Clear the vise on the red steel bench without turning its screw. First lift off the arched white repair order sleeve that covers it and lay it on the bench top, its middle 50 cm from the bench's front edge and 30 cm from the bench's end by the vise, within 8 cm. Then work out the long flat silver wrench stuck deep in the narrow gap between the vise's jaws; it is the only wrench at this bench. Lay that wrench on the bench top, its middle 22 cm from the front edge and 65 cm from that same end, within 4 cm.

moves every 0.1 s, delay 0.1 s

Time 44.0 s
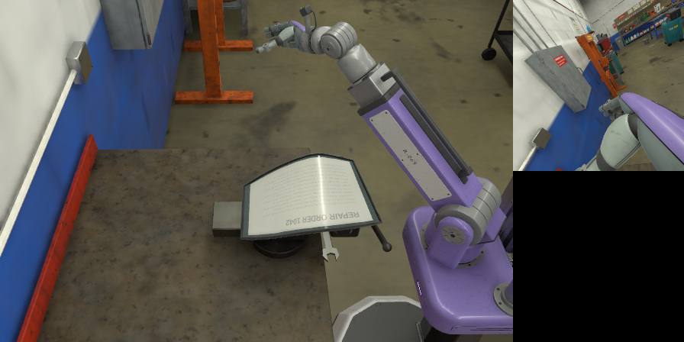C547 R505666523409539512518513597093t515490622i521603619m504605623r487605619l472601598e563662478

hold
R500497500
R500490500e500490500
R500482500e500482500
R501479500e500479500
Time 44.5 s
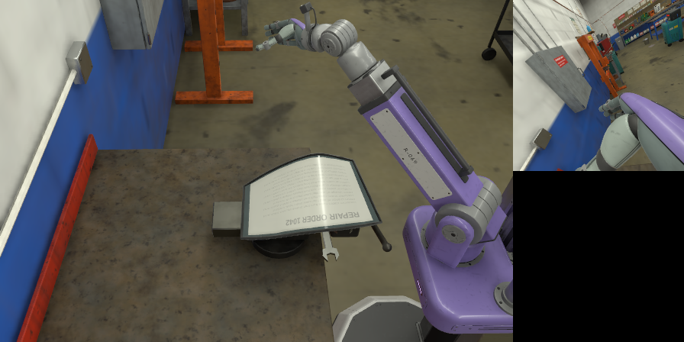C547 R505662523409539512518513598093t515490622i521603619m504605623r487605619l472601598e563658478

R501484500e501484500
R500492500
R500497500
hold
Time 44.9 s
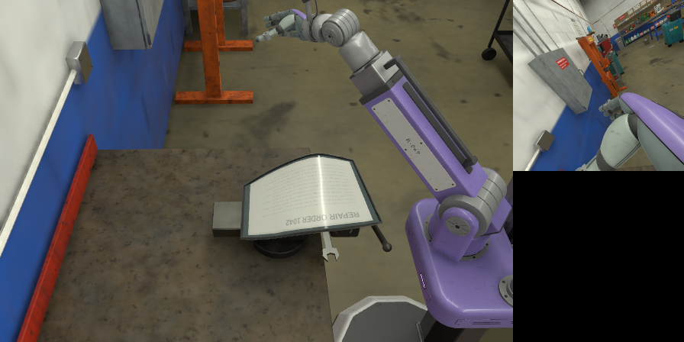C547 R505658523409539512518513597093t515490622i521603619m504605623r487605619l472601598e563654478

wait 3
Rr500499500
Ri501500500m501500500r500485503l500495503
Ri502500500r500456498l502473507
Ri502500500m502500500r503436474l506447497
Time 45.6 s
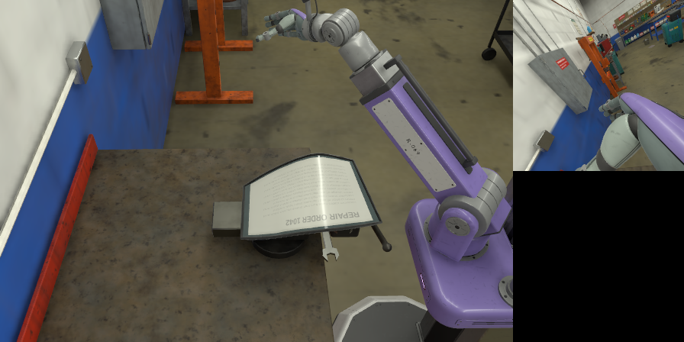C547 R505658523409539512518513598093t515490622i522603619m504605623r487595622l472598600e563654478

Rr504446459l509442475
Rr503473467l507462470
Rr501492481l505484475
Rr500499494
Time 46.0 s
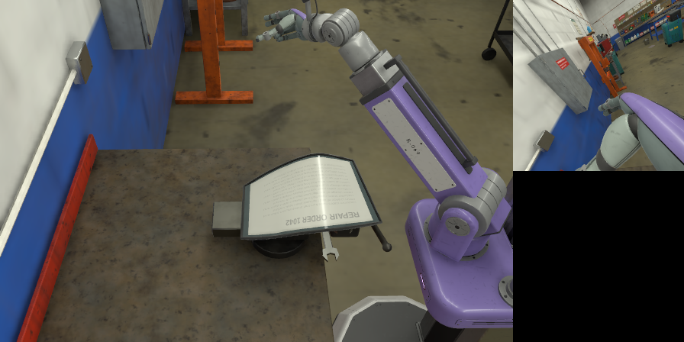C547 R505658523409539512518513597093t515490622i523603619m506605623r491532583l480534577e563653478

Rt500502500i500499500m500499500r501499495l502498494
R495499496500498501500t500505500i500496501m500495500
R488497491501496503500t500508500i500493502m500492500r500499498
R477495483501492507500t500510500i500491503m500490500
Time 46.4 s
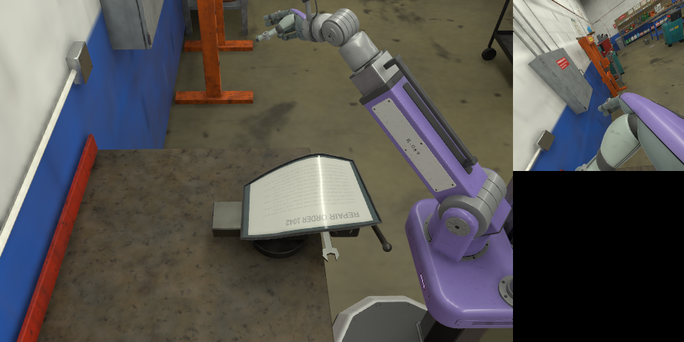C547 R503658522408537510515513598089t515495622i523599620m506600623r492532579l482532571e562654477

R468492475501488510500t500510500i500491503m500489500
R461489466502485513500t500511500i500491502m500489500
R457486458502483516500t500511500i500491501m500489500
R457484453500483519500t500509500i500491500m500489500
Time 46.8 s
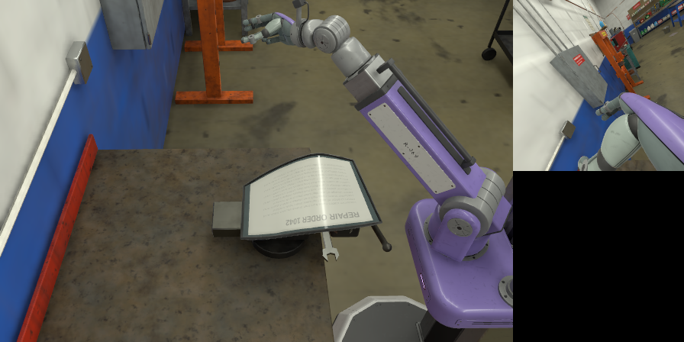C547 R487653508403521492494511599063t515508622i523588623m506586623r491531579l482532571e555657473

R459481450499483520500t500507500i500490500m500495500
R464480448498483522500t500505500i500496500m500495500
R468478446496483524500t500504500i500496500
R473478447494485525500t500501499i500496500m500494499r500500498l501500499
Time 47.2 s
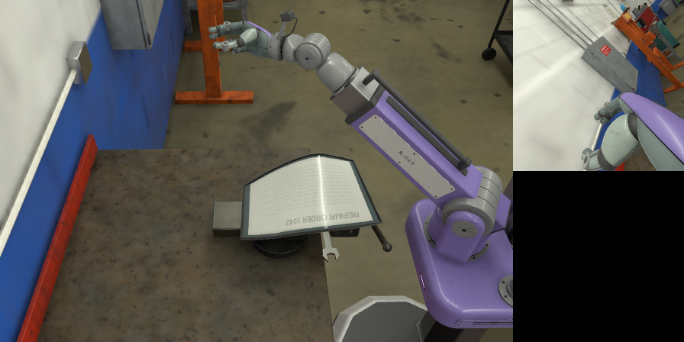C547 R471644486405492469469508595048t515516622i523579623m506579623r491531579l482532571e547663466

R477478449492487526500t500496500i501500500m500499500r500500499l501500500
R483481453489489526500t500499500i501500500
R488483457486491525500t500501500i500499500m500499500
R494489467487494521500t501514497i499492499m500493498r500499497l501500498
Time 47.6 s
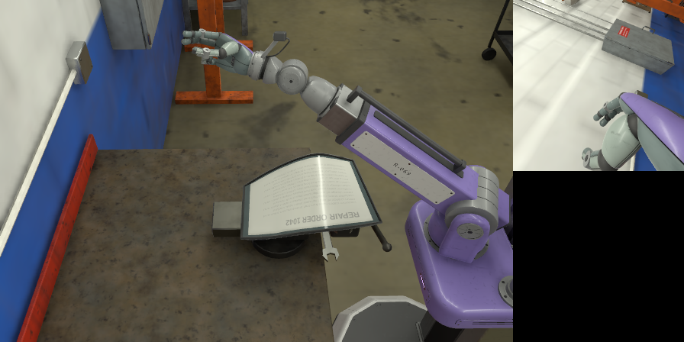C547 R464635466420455460452507588047t515515622i524578623m506577623r491531578l482532570e537670455

R497494478489497516500t500501500i499500500m500501500r500500499l500501501
R499497484489499512500t499499500i500502500r500500501
R499498485489499511500t499495501m500504501r500500501
R500503484484501513500
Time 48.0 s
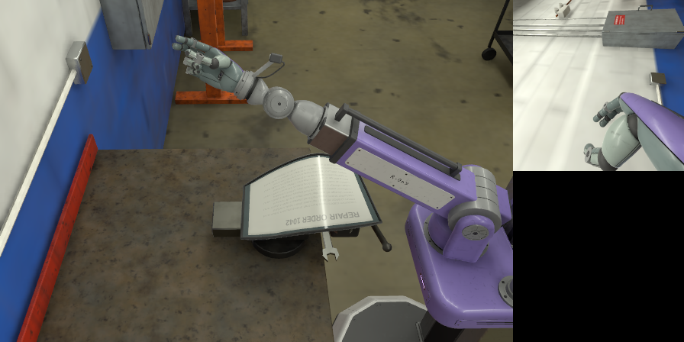C547 R463633460431437465448510585043t515519621i523576623m506577623r491531578l481532570e532675446

R500511483479503514500i500501500l501500500
R500523484475505513500
R500532487474507510500
R501543488473509506500
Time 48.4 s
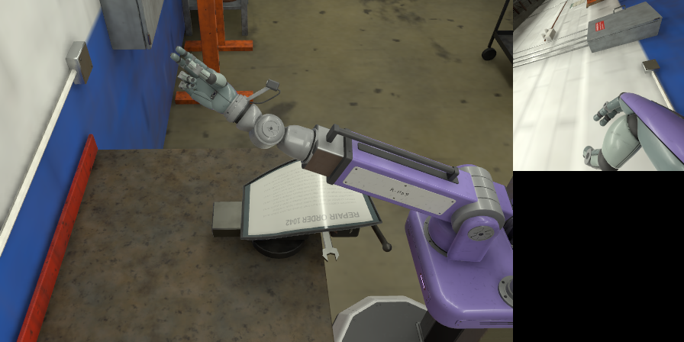C547 R463639454443418490450525583045t515517622i524577623m506577623r491531578l482532570e526684431

R503551487473511501500
R505558485474512497500
R506561483475512494500
R508562481477512491500
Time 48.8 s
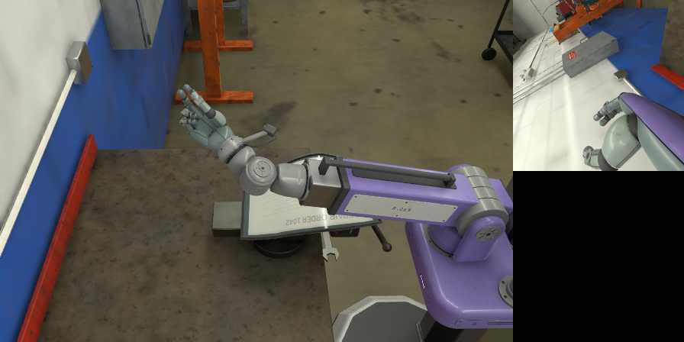C547 R464661450445422529462554575045t515517622i523578623m506577623r491531578l482532570e524693413

R511562479479511489500
R514561477481510487500
R517559476483510486500
R520557474484510484500
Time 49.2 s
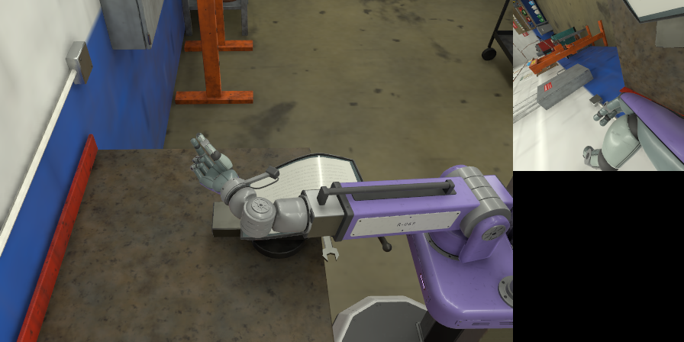C547 R470691440440446559486580559045t515517622i523578623m506577623r491531578l482532570e525700399

R522556472485510483500
R525553471487509482500
R528551470488508481500
R532548469489508480500
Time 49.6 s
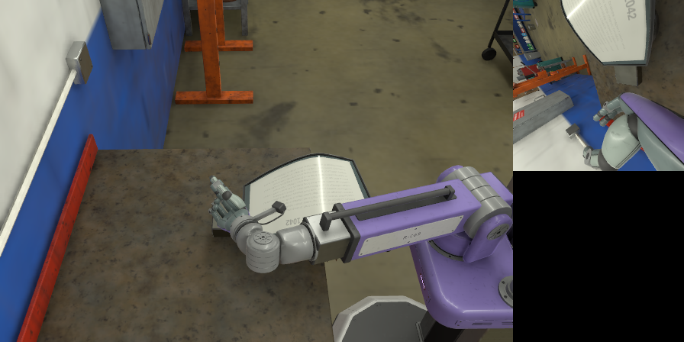C547 R480715428438474574514589543045t515517622i523578623m506577623r491531578l482532570e527707387

R535546469490508480500
R537543470491508480500
R537540473492507480500
R536536482494507483500
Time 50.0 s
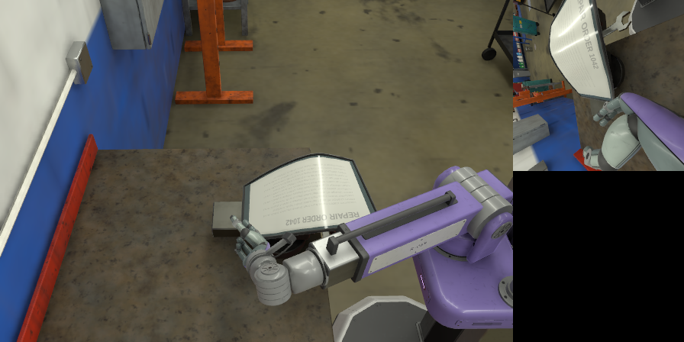C547 R495734415442501582543585530045t515517622i523578623m506577623r491531578l482532570e531713376

R534533492496507487500
R529529503497506492500
R523524510498506495500
R516516512
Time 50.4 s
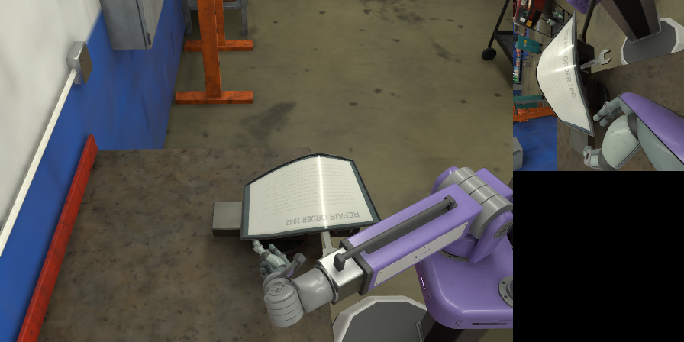C547 R507747414450511586557579523045t515517622i523578623m506577623r491531578l482532570e536721376

R510511510499503500500
R505505506
hold
hold
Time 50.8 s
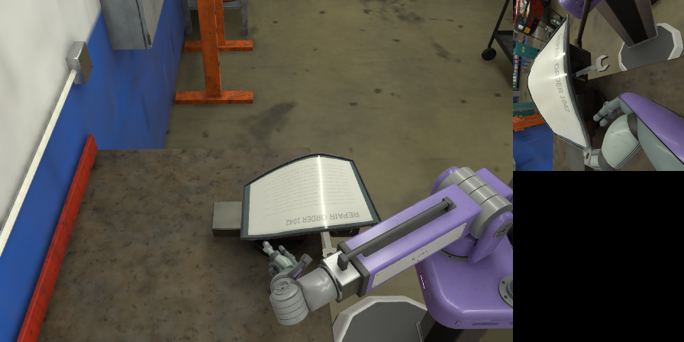C547 R510750417452512587557579521045t515517622i523578623m506577623r491531578l482532570e538723378

hold
hold
R501499502
R501499503
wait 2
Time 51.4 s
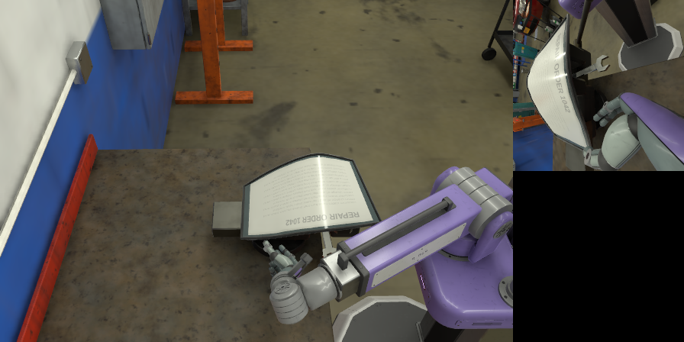C547 R510750417452512587557579521045t515517622i523578623m506577623r491531578l482532570e538723378

hold
R502500504500503500500t500503500i500497500m500497500
R503501509500505500500i500499500m500499500
R505502515500508499500t501514498i500493500m500493499r500499497l501500498
R506503520500509499500t500501500i500498500m500498500r500500499l500500501
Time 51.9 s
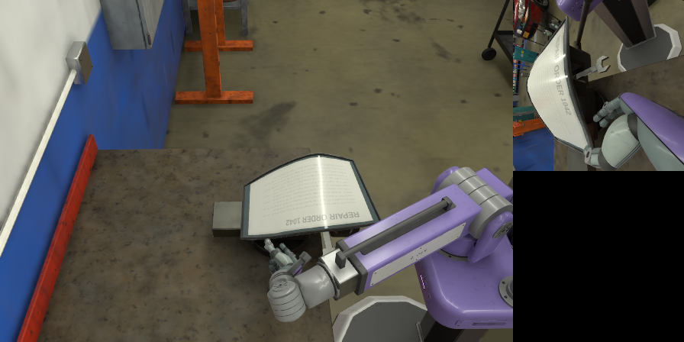C547 R511751420458512590559579517037t515522621i523575623m506575623r491531578l482532570e536723381

R506503521500508500500t500504500i500497500m500497500l500500501
R505502521500506500500t500496501i500501500m500501500r500501501
R504500519500504500500
R502500517m500501500
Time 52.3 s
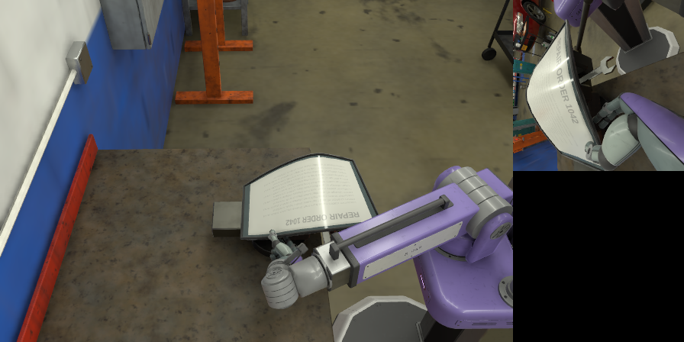C547 R514752428466512593560579512035t515523622i524573623m506573622r491532578l482532570e534724387

R501499512t500499500
R501499508
hold
R501500502
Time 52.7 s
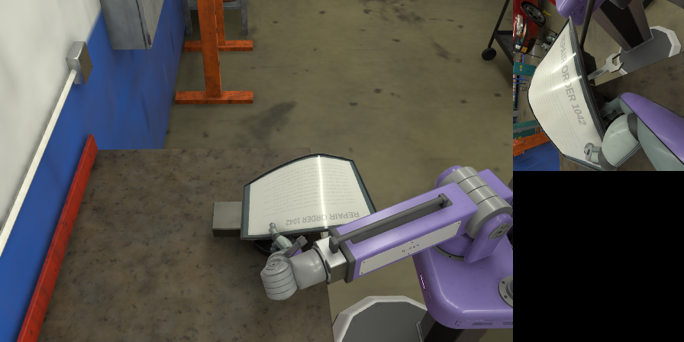C547 R514752432466512593560579512036t515522622i524573623m506573623r491532578l482532570e534724390

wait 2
R500499501
Rt500503500i500497500m500497500
Rt500505500i500495500m500496500
Ri500495500m500496500
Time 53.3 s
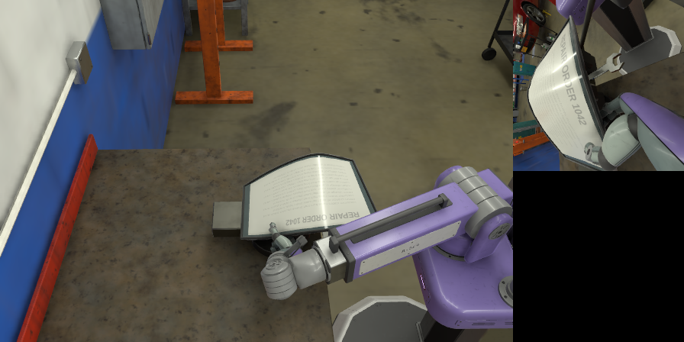C547 R514752432466512593560579512031t515525622i524571623m506571623r491532578l482532570e534724390

Rt500504500i500495500m500496500
Rt500504500i500495500m500496500
Ri500495500m500496500
Rt500504500i500495499m500496500
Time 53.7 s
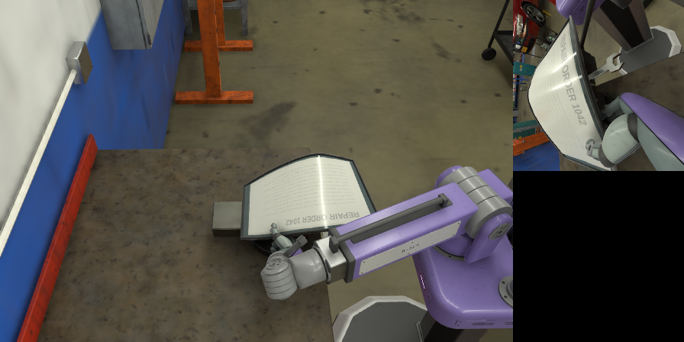C547 R514752432466512593560579512021t515529622i524565623m506566623r491532578l482532570e534724390

Rt500504500i500495499m500496500
Rt499504500i500496499m500496500
Rt499504500i500499500m500496500
Rt500504500m500496500
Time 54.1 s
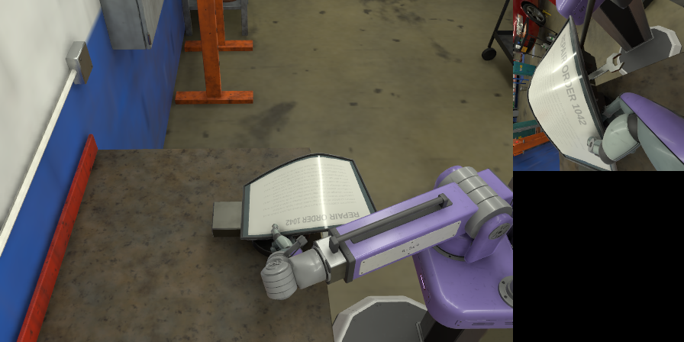C547 R514752432466512593560579512011t515534622i524560622m506561623r491532578l482532570e534724390

Rt500504500m500496500
Rt500504500i500499500m500496500
Rt500499500m500496500
Rt500499500m500496500
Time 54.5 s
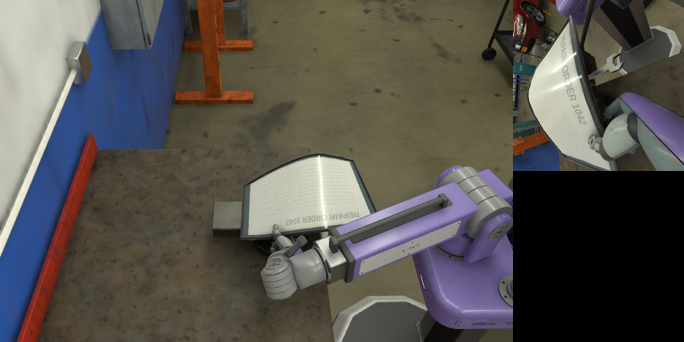C547 R514752432466512593560579512006t515536622i524559622m506556623r491532578l482532570e534724390

Ri500496499m500496500
Ri500496499m500497500
Ri500496499
Ri500497499m501500500
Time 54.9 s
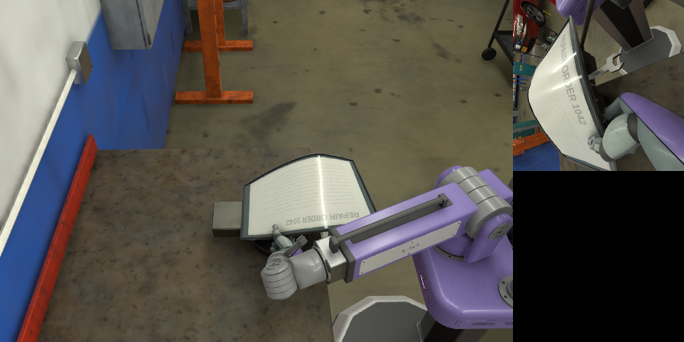C547 R514752432466512593560579512003t515535622i524555621m506552623r491532578l482532570e534724390

Ri500497499
Rt500502499i500501500
Rt501515495i499496499m499493497r500499498l501500499
Rt503526488i497489496m498487493r500499496l501499496
Rt505532482i496484493m498483490l502499496
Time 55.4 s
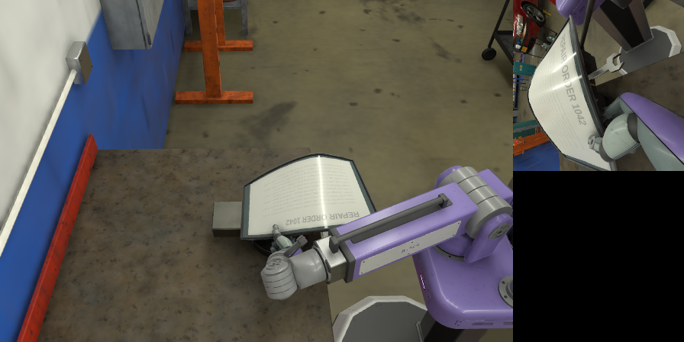C547 R514752432466512593560579512000t515538622i523554621m507551622r492531577l482532569e534724390

Rt504531483r500499496l502499496
Ri498484493r500499496l502500496
Rr500499496l501499496
Ri500485494r500499496l501499496
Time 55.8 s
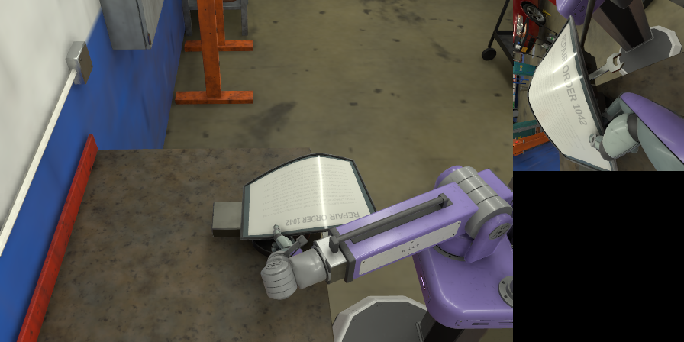C547 R514752432466512593560579512000t515539621i523553621m505551622r492530572l484531563e534724390

Rr500499496l501499496
Rr500499496
R500499504r500499496
R500498507t503531483r500499496l500501499
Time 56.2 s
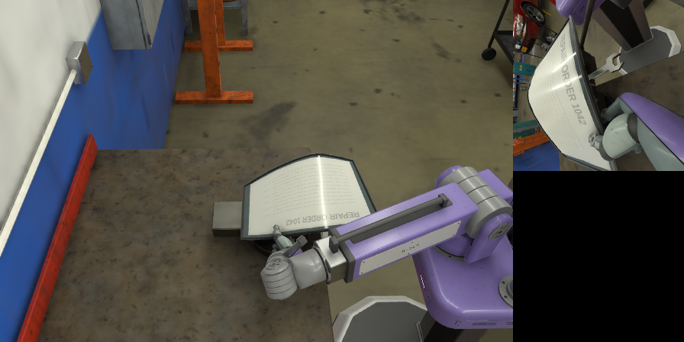C547 R514752432466512593560579512000t516539621i523553621m505550622r492529568l484530559e534724390

R499496512
R498494516
R497491519r500500497l500501499
R497489520500501500500
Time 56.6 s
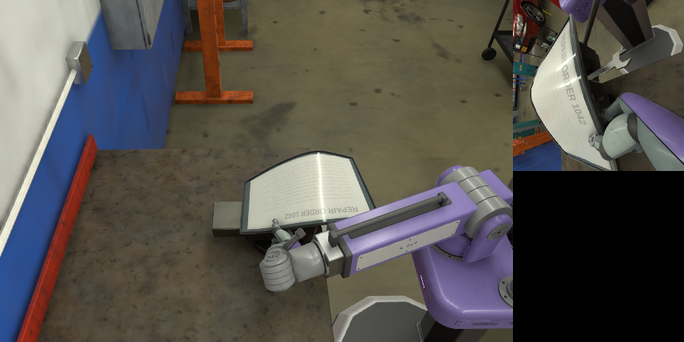C547 R513750438466512593560579511000t516539622i523553621m505550622r492528566l483531557e534722395

R497486521
R497483521500501500500
R496479520t502531483r500501498
R494475518
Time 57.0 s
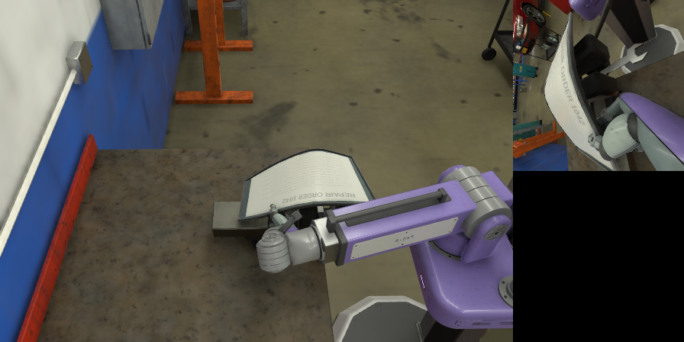C547 R511742447468513594561579510000t516538622i523553621m505549621r492529564l483531556e532717402

R492472517501499500500t501532482m499487492
R489469515501498500500
R487467513t500532482m499489494
R484465511
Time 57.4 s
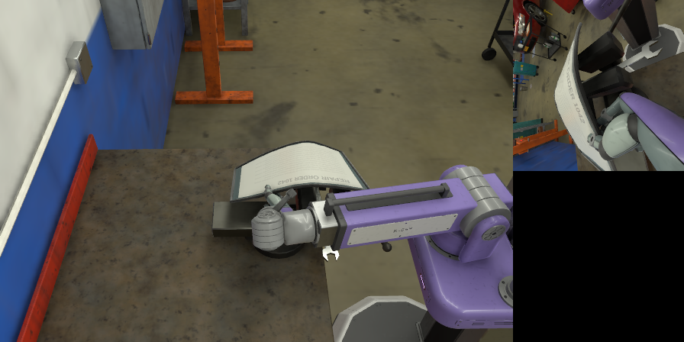C547 R507731452467513593560579510000t517538622i523554621m506548621r492529564l483531556e528707406

R481463509
R478461506
R475460503t499532482m498490494
R472460501
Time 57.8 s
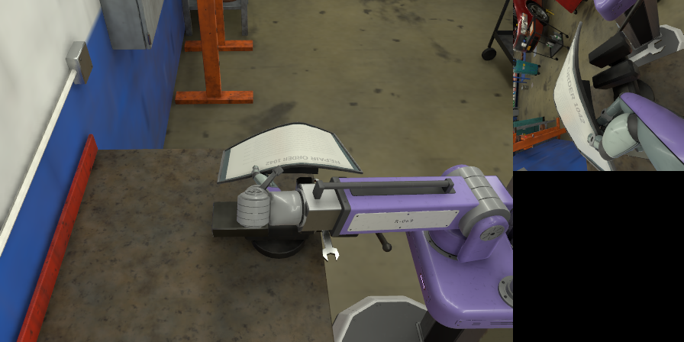C547 R498715454467513593560579510000t517538622i523554621m507548621r492529564l483531556e519694408

R469462500
R470465501
R476473501t497532482m497490495
R484482501
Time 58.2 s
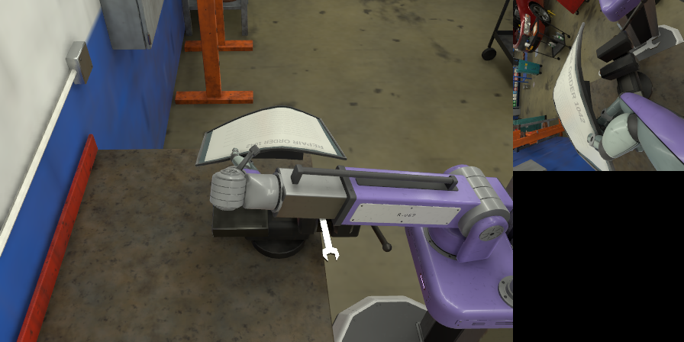C547 R485702454467513593560579510000t517538622i523554621m508549621r492529564l483531556e507682407

R493491500
hold
R501499501
hold
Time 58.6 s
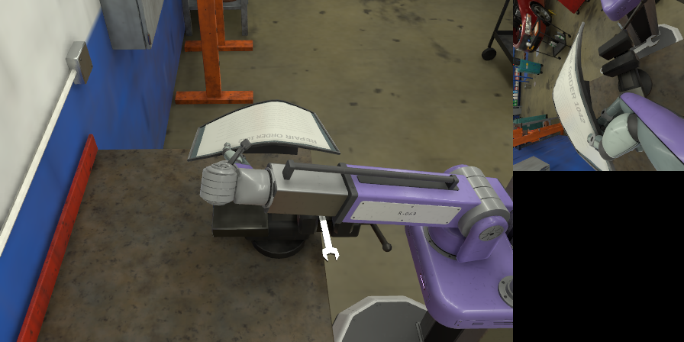C547 R483699454467513593560579511000t517537622i523554621m507548622r492529564l483531556e505680407

hold
R496501501502499500500
R490504502502498500500
R481508503503496500500t496532482i497485494m497491495
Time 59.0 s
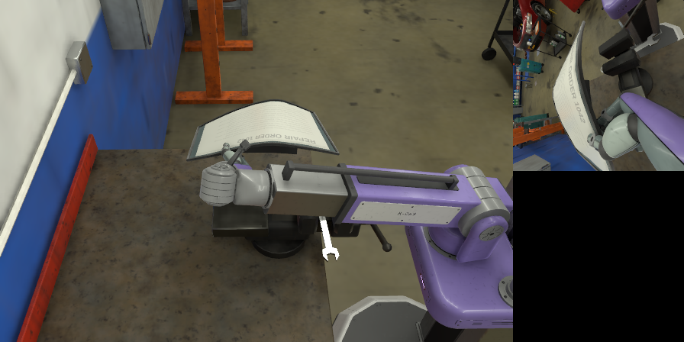C547 R480701454465511593560579513000t517537622i523554621m508549622r492529564l483531556e503682407

R473512504503495501500
R464516504503493501500
R459520504504492501500
R457522504504492501500
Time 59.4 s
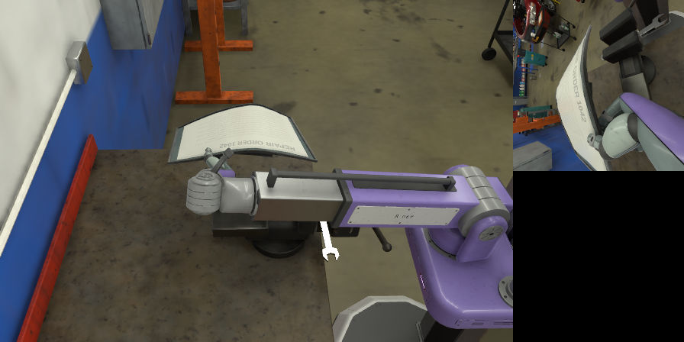C547 R465708456456506590557579523000t517538622i521554621m508548622r492529564l483531556e494689407

R457524504504491501500t495532481i499484493
R457526504503491502500
R459527503503491502500t495532482i500482492
R460528502503491501500i502480491m498492496
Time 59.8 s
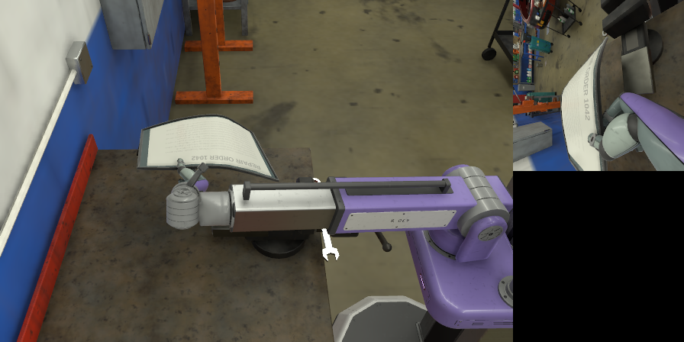C547 R446719457446501584552579533000t518538622i520556621m507548621r492529564l483531556e482700407

R461529502502490500500t493531482i501480492
R462530502502490500500i499482493
R463531501502491501500i497487495m498490494
R463532500502491501500
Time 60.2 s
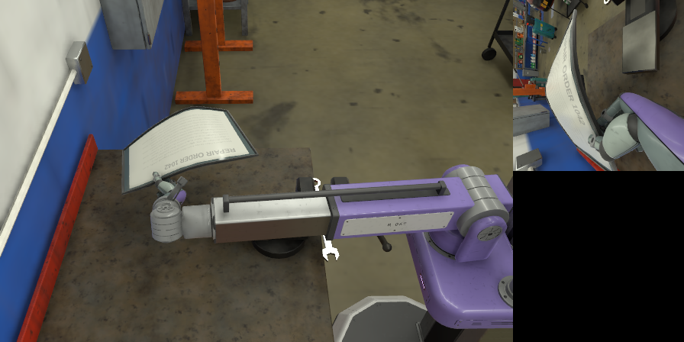C547 R429732457436498577547579541000t515537622i520554621m505548621r492529564l483531556e472712408

R465533500501491501500t495532482i500484493
R468535501501491500500
R473535500501492500500
R480535498500493501500i498486495
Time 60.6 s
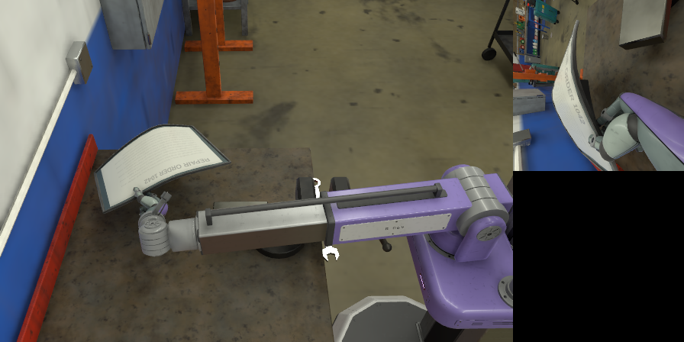C547 R417745456429496570542578546000t515537622i523553621m504548622r492529564l483531556e464726409

R489533495498495501500
R498531493497498502500
R504529490496500502500t495532482i497489496
R508527489495501502500
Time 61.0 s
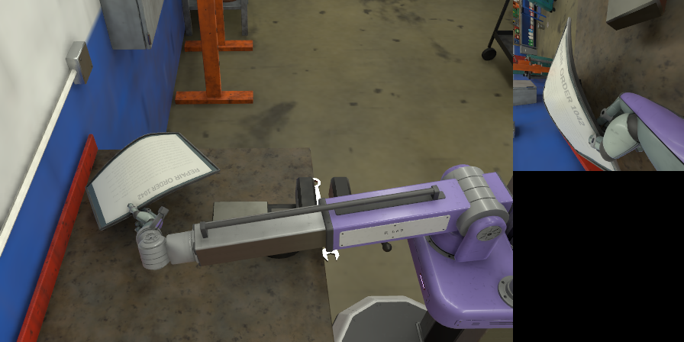C547 R415758453427497568538581545000t514537622i524553621m504549622r492529564l483531556e464736408

R509524489494501502500
R508522490494501501500i498488495m501488493
R506517492495501501500
R504512495496501500500
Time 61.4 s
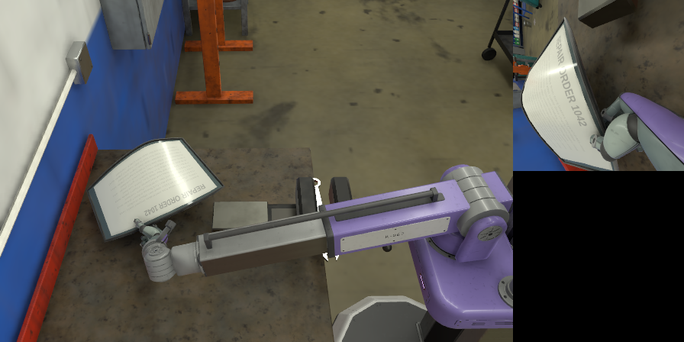C547 R417768449428500569536585537000t512538621i524553621m505551623r492529564l483531556e466742405

R503507497498501500500t497530483i496489496m500486492
R502503499
hold
Rt498529484i498486494
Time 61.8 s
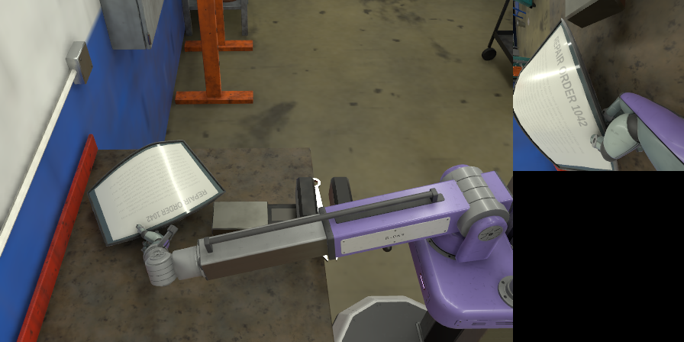C547 R418770448429501570536586536000t512539621i523553621m506551623r492529564l483531556e466743404

R501499501499500500500
Ri496488495
Ri494493497
R501500500499500499500t498516493i498497499m499492496
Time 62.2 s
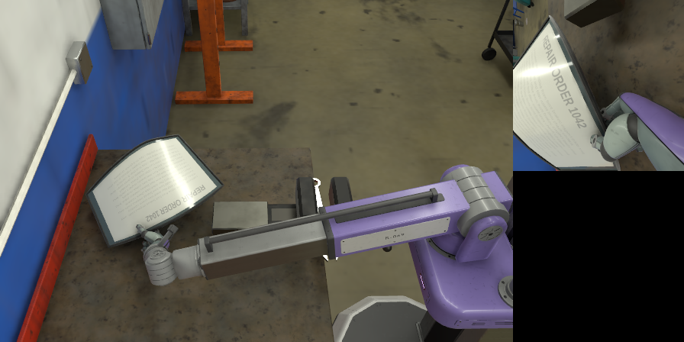C547 R418770448429502570536587535000t512539621i524554621m506552623r492529564l483531556e466743405

R500502498497501499500t501499500i503498499m500499499r500499500
R500503497494502499500i502499500m500500499r500500501
R500504497492502499500t500499500i501499500r500500499
R500505498491502499500t500499500m500500499r500500499
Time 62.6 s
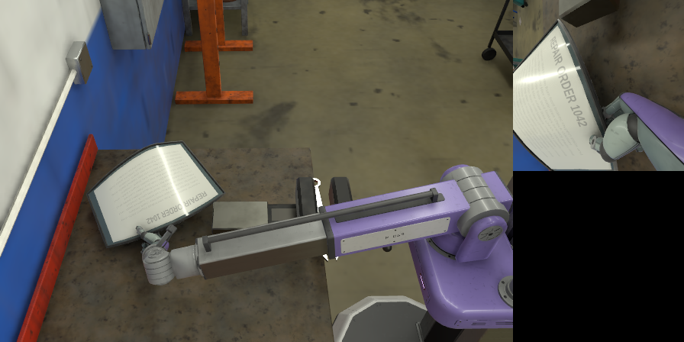C547 R418772447430508571538588528002t513537622i528554621m506554623r492529565l483531556e465741405

R500505498490503498500i501500500m500501500r500500499
R500504499489503498500t500495500i500504501m500504500r500500501
R500503499489503498500t501492500i499509502m500509500r500500504l500500502
R500504500488503498500t501489500i496513502m500511500r499502509l499501507
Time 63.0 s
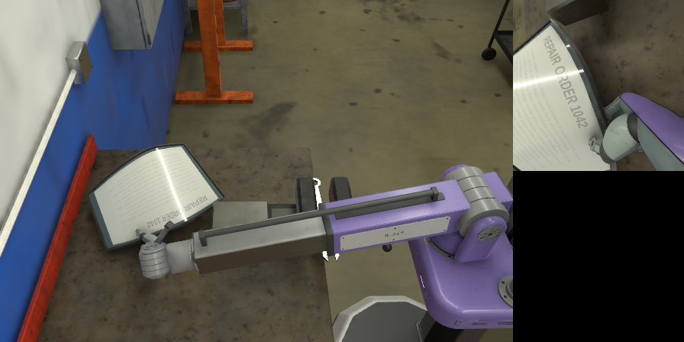C547 R418775446433520572541590513011t513532622i528559622m506558623r493528566l483531557e462738407

R500504500488503498500t501490500i496516501m500511500l499500507
R500503501488504498500t501491500i494516499m500510500r499502508l500500510
R499503502488504498500t501491501i495519498m500510500l500501508
R499503502488503498500t501489501i495515497m500511500l500501502
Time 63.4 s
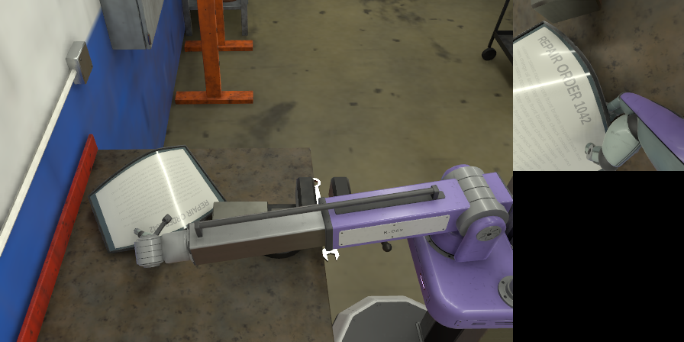C547 R417777446438534571543590495041t515520622i521581622m506572623r491531576l482531568e459734411

R500503502489503498500t500489500i496513497m500511500r500500501l500501502
R500502503490503498500t500493500i498507499r500500501l500500502
R499502503490502498500t500498500i500502500l500500502
R499502502491502499500t500501500i502499501l500500502
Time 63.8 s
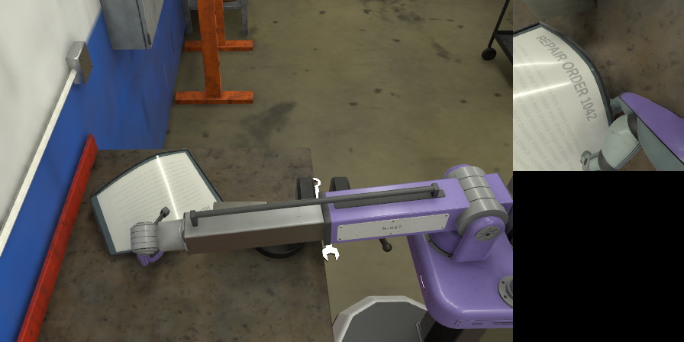C547 R417779446442545567545587481061t515510622i519591621m506582623r491531578l482532569e456731417

R499502502492502499500i502498501
R500502500i501498501
R501501496497501500500t500501500i501499501
R503500489i500499501
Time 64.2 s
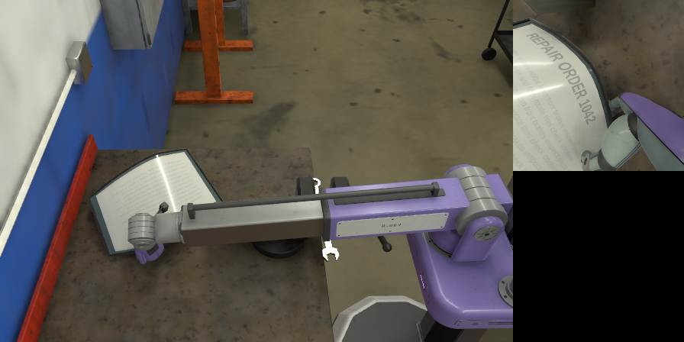C547 R417780445444551565546585473057t515512622i521585622m506583623r491531579l482532570e455730419

R505498483i500500501
R506495480i501500500m501501500
R506490481
R504481486i502499500
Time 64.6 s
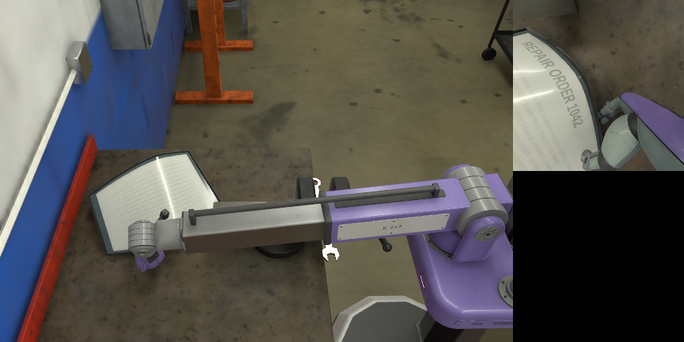C547 R418779438444551565546585473056t515512622i522584623m507583623r491531579l482532570e457728413

R503470491i502499500
R502466495
R501471497
R501481499
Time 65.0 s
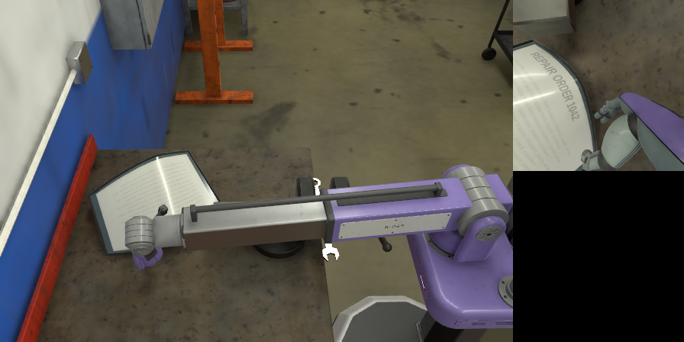C547 R419766435444551565546585472056t515512622i524583623m507583623r491531579l482532570e457718410

hold
hold
R501499501
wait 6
Rt500499500i499501500m499499500
Rt500495501i498506500m499490498
